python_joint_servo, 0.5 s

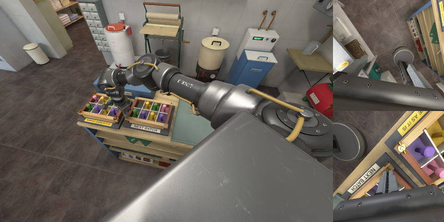R joints 82 -2 -119 43 -64 14 -141, 635 -109 963, 0 0 -100, 98 19 1, 4. L joints -15 134 20 108 -74 39 127, 414 481 1359, 0 0 -100, 0 -100 0, 110. Torso joints 918. Base. Head -36 53. Camera 110 -44 1606, 49 -36 -80, -59 -81 0
right.servo_j([1.431, -0.032, -2.070, 0.743, -1.116, 0.253, -2.458])
right.gripper.move(0.004)
left.servo_j([-0.260, 2.337, 0.344, 1.883, -1.292, 0.689, 2.222])
left.gripper.move(0.110)
torso.move(0.918)
base.move(0.000, 0.000, 0.000)
head.move(-0.631, 0.921)

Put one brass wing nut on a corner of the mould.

right.servo_j([1.405, -0.047, -2.059, 0.690, -1.122, 0.248, -2.393])
right.gripper.move(0.000)
left.servo_j([-0.262, 2.338, 0.344, 1.880, -1.291, 0.689, 2.221])
